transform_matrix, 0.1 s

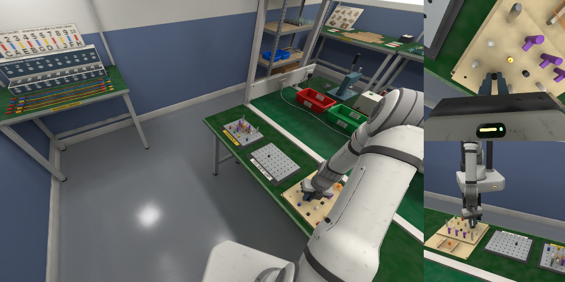R 490 -134 782, -1 0 -100, 7 -100 0, 12. Base. Camera 1 175 1551, 66 22 -72, 31 -95 0
matrix: 0.998 0.067 -0.011 0.490 0.067 -0.998 0.003 -0.134 -0.011 -0.004 -1.000 0.782; gripper: 0.012
base: 0.000 0.000 0.000

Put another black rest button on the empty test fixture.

matrix: 0.998 0.067 -0.011 0.490 0.067 -0.998 0.003 -0.134 -0.010 -0.004 -1.000 0.794; gripper: 0.000
